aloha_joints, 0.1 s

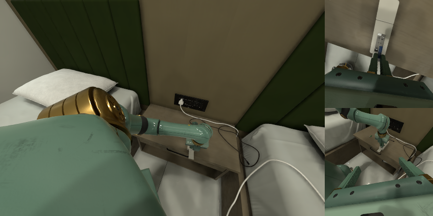R joints 33 39 -23 134 -125 78 -73, 453 -73 288, 13 85 -52, 97 1 26, 110. L joints 41 34 -36 100 63 -113 -55, 535 278 58, 11 14 -98, 80 -59 0, 9. Torso joints 73. Camera 240 75 680, 29 66 -69, 91 -41 0
[0.708, 0.588, -0.622, 1.745, 1.097, -1.965, -0.960, 0.08, 0.574, 0.689, -0.395, 2.347, -2.189, 1.369, -1.268, 1.00, 0.073]

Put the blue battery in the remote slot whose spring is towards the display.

[0.720, 0.589, -0.612, 1.711, 1.125, -1.948, -0.994, 0.00, 0.574, 0.688, -0.396, 2.347, -2.189, 1.370, -1.268, 1.00, 0.073]
